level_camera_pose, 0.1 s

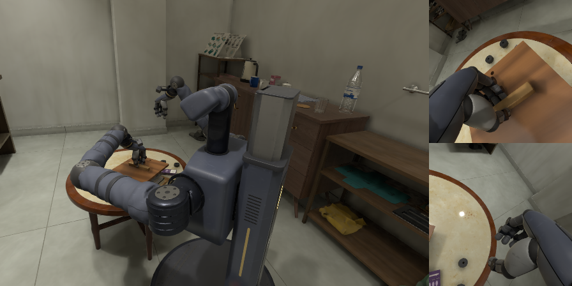R -260 416 1250, 0 100 -1, -78 1 62, 31, tips 15 24 125, 21 70 125, 4 70 125, -13 70 122, -28 73 109. L -329 612 1035, -2 100 -4, -44 -5 -90, 12, tips 16 -34 124, 22 -62 125, 4 -61 126, -12 -60 121, -28 -59 109. Base. Camera 1199, 4 41 91, 100 -9 0
R435604562500600499422501562031t500500500i500500500m500500500r500500500l500500500 L418653509498600496456495410012t500500500i500500500m500500500r500500500l500500500 B500500500

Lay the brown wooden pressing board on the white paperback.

L418654509497600496458495410000t500473488i499516494m501509496r500503499
